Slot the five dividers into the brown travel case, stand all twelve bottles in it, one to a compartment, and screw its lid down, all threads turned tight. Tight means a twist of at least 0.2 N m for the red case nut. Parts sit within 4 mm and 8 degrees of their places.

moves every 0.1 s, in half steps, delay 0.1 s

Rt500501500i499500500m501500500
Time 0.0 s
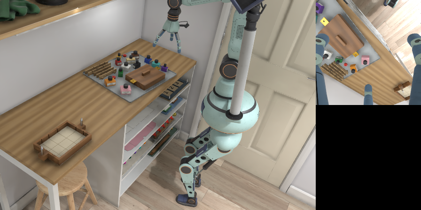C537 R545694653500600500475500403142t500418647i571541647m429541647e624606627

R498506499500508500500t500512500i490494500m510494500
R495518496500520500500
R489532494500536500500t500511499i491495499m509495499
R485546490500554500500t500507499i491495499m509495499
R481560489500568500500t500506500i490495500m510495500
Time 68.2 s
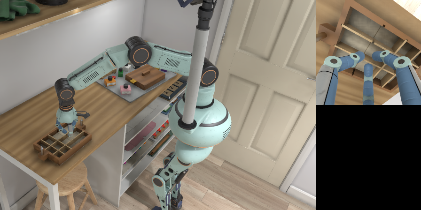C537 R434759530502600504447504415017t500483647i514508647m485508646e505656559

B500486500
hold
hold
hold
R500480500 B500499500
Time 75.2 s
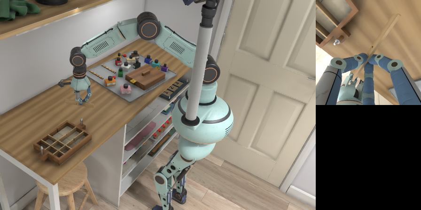C537 R439745561505600498525500597000t500490647i505504646m494505646e510641579

R478502370498534499500
R481506386498530499500
R484512405500526500500
R487532425500520500500
R491550445500514500500
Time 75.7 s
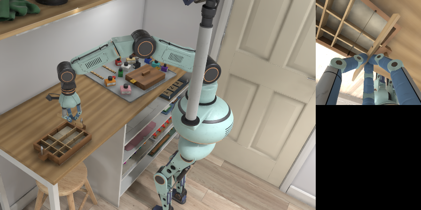C537 R434750531506600497551499586000t500490647i505504646m494505646e506657564

R493552472500508500500
R497542490
R500524500
hold
hold
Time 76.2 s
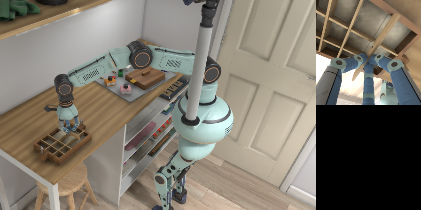C537 R433757528506600497553499585000t500490647i505504646m494505646e505664561

hold
hold
R501504503497500501500
R501510503497500503500
R504512501497498503500
R504510501497498503500
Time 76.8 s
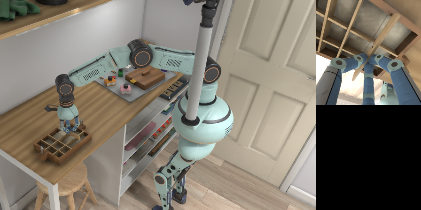C537 R434759529505600496552501585000t500490647i505504646m494505646e505662562

R502506501
R500506500
R499504497
R497502497500498500500
R498502495500496500500
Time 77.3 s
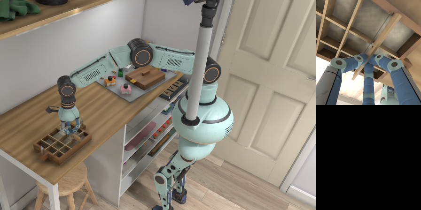C537 R434760529504600495552503586000t500490647i505505646m494504646e505662562

hold
R498502499500498500500
R497502501
R497504501499502502500
R498506499501506503500
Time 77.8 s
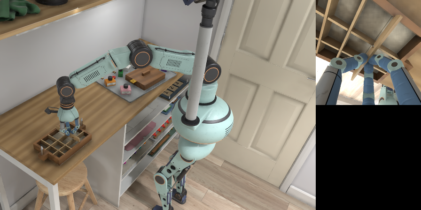C537 R433761528504600495550503586000t500490647i504505646m494504646e505663562

R500504500503504503500
R501504503503500503500
R501502503501500503500
R501500503501500503500
R503500503501500503500
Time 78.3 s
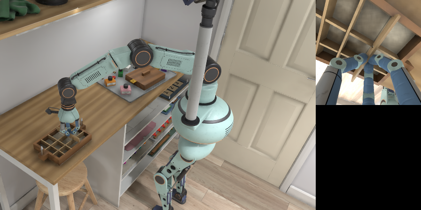C537 R433762528501600496552503585000t500490647i505505646m494504646e505662561

R503502503501500503500
hold
R500500500
R498500499
R498502499
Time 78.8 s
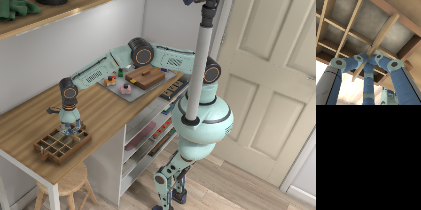C537 R434762529500600497552503586000t500490647i505504646m494504646e506661561

R498500499
R498500499
hold
hold
hold
R500506500
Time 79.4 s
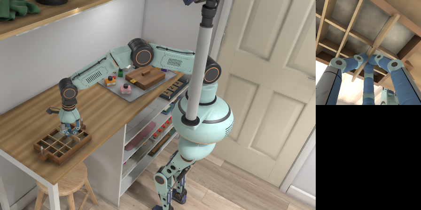C537 R434762528500600497552503586000t500490647i505505646m494504646e506661561

R500510500
R498512499
R498512499
R497512501
R498510499
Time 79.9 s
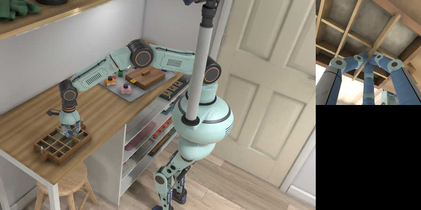C537 R434765528500600497552503586000t500490647i504505646m494505646e505663561

R498510499
R497512501
R497512501
R498508499t500511494i487491491m512492492
Rt500503499i497498498m503498498
